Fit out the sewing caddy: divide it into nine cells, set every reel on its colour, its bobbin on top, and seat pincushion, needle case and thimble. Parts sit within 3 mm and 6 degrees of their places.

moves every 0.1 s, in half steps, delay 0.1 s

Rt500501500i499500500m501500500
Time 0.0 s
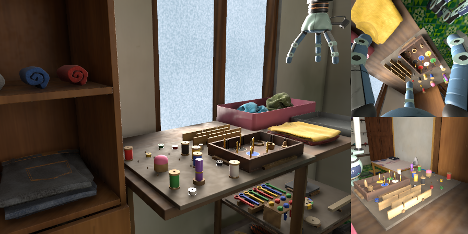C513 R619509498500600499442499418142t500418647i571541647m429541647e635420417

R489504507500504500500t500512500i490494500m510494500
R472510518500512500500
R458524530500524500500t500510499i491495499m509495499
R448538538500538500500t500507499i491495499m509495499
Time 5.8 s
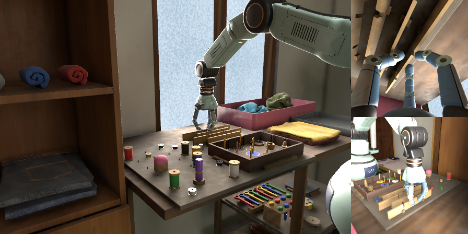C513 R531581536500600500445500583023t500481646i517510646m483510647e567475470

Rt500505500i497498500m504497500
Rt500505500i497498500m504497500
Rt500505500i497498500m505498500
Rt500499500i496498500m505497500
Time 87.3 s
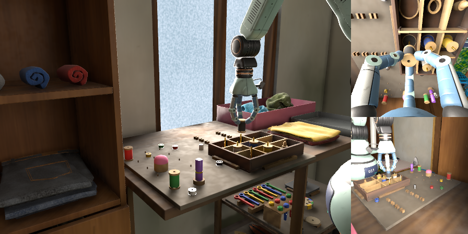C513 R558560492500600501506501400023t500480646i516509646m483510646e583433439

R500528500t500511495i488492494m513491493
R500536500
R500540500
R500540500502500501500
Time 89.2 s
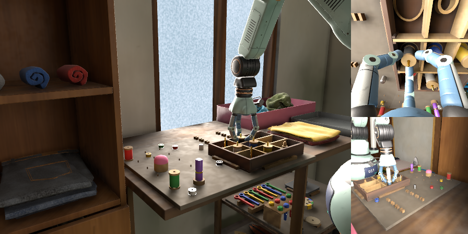C513 R558576492499600501506502400028t500477646i518510646m481511646e578441448

Ri502501500
hold
Ri503502501
R500496500
R498478496i503502501
R490458486499502502500
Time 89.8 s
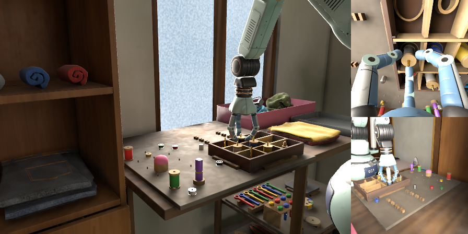C513 R558576492499600502506502400031t500476647i519511646m480512647e579440448

R469456459497508501500m499500500
R444464435498514499500m499501500
R429476421500518500500
R426486414499522502500
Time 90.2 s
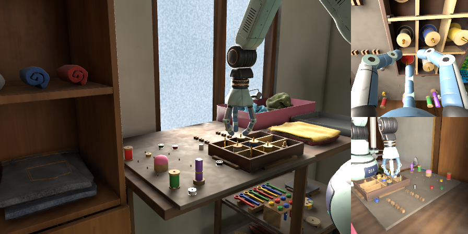C513 R551567484499600501500501400033t500476647i522512647m479512647e579435439

R426492411497524501500
R426496414497526501500t500499500
R425496413497528501500
R423496412497530501500
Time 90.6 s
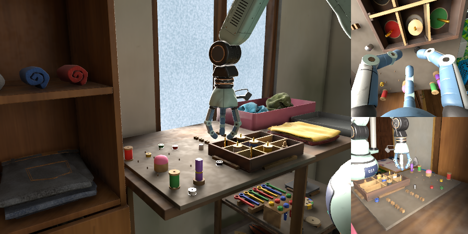C513 R533565463500600501480501402034t500475647i522512647m479513647e572432427

R425496413497528501500
R426496411497528501500
R426498414496526502500
R427500412496524502500
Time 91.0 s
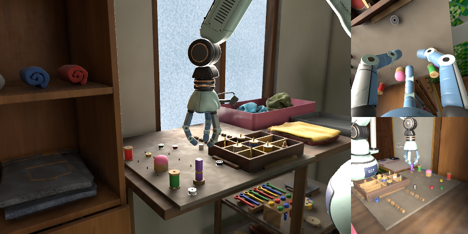C513 R519564446500600501462501408034t500475647i522512647m479513647e567433421

R428506415497522501500
R434514421499518502500
R452522444499512502500
R472528466497506501500
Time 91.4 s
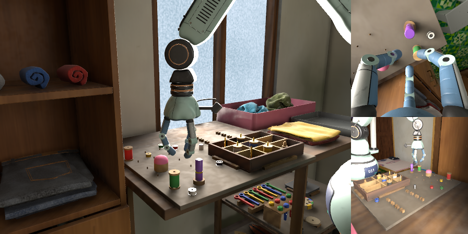C513 R503565428500600500447500415034t500475647i522512647m479513647e558436415

R488518485
hold
R500500500
hold
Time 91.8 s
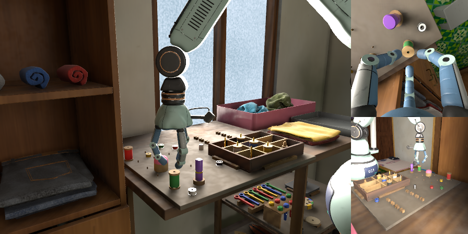C513 R499569423500600499445499417034t500475647i522512647m479513647e554439413

R499502502t500497500i502502500m497501500
R501514506502502501500
R501526506
R501534503
R500532500
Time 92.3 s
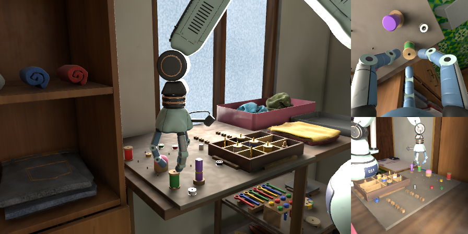C513 R499572424499600500444500417039t500472647i524514647m476514647e553441414

R500524500501500498500
R500512500
R500506500
hold
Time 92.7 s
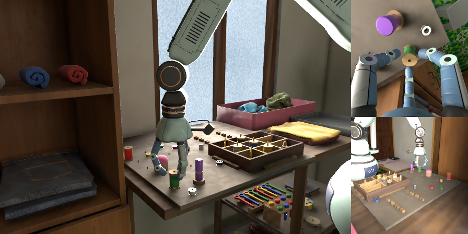C513 R499577424500600500444500417040t500472647i524514647m476514647e549444415

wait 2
Rt500505500i496497500m505498500
hold
Rt500505500i496497500m505497500
Rt500505500i495497500m505497500
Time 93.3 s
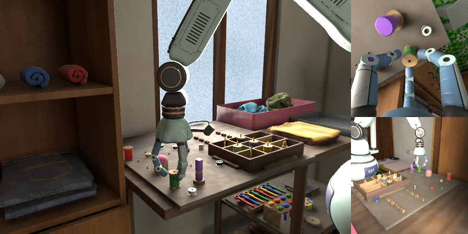C513 R499577424500600500444500417033t500475647i521512647m479512647e549444415

Rt500505500i495497500m505497500
Rt500505500i495497500m505497500
Rt500502499i496498498m504498498
Rt500506497i491495495m509495495
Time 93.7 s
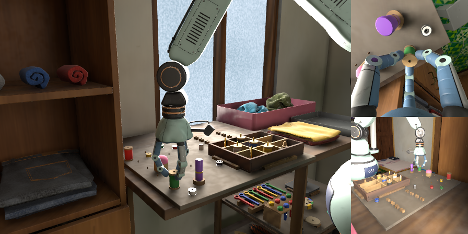C513 R499577424500600500444500417025t500479647i518510648m482510648e549444415

Rt500510495i486492492m514492492
Rt500511495
R502486501
R502464501500498500500
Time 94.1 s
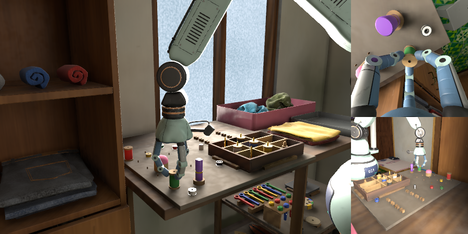C513 R499577424500600500444500417023t500480646i517510646m483510646e549444415

R511438505500492500500
R527416514500486500500
R547414527500480500500
R570428539500474500500
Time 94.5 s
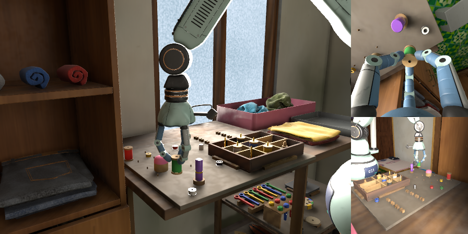C513 R502565425500600501449500414023t500480646i517510646m483510646e558436414

R587452549501470498500
R594474554501468498500
R596488555501468498500
R598496559501468498500
